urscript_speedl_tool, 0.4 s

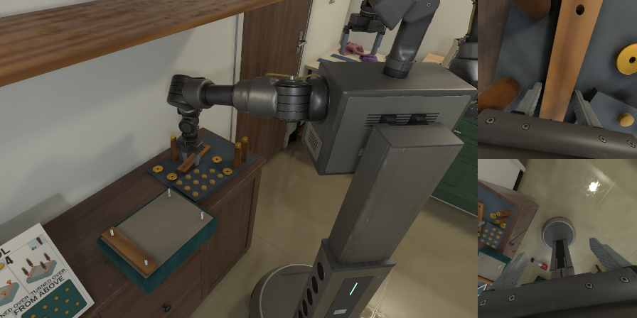R 450 389 1104, 0 100 0, 99 0 13, 110. L -164 948 1115, 0 100 0, 89 0 -46, 55. Base. Camera 970, 4 64 77, 100 -6 0

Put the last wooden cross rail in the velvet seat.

speedl(in_tool([0.000, 0.000, 0.000, 0.00, 0.00, 0.00]), a=5) # right
rq_move(0) # right
speedl(in_tool([0.000, 0.000, 0.001, 0.00, 0.00, 0.00]), a=5) # left
rq_move(220) # left
set_base([0.000, 0.000, 0.000])
